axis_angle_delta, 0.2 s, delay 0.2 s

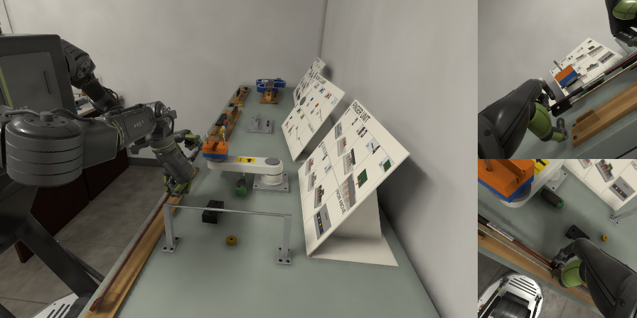R 400 49 50, -39 8 -92, 92 0 -39, 1, tips 15 38 124, 23 54 126, 6 54 125, -10 41 57, -22 41 51. L 411 279 54, 77 -5 -63, -63 9 -77, 27, tips 17 -18 107, 16 -76 107, 6 -43 67, -10 -41 59, -22 -41 53. Base. Camera 673 -617 470, -12 90 -42, 99 14 1

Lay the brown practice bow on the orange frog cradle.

right position: 0.0 0.0 0.0; gripper: 0.0; thumb: 0.1 1.6 -0.6; index: -0.2 -0.9 -0.3; middle: 0.0 -0.7 -0.4; ring: 0.0 0.0 0.0; little: 0.0 0.0 0.0
left position: -1.0 0.1 0.9; gripper: 2.7; thumb: -0.1 0.0 -0.1; index: 0.0 -0.1 0.0; middle: 0.0 0.0 0.6; ring: 0.0 0.1 0.6; little: 0.1 0.1 0.5
base: 0.0 0.0 0.0
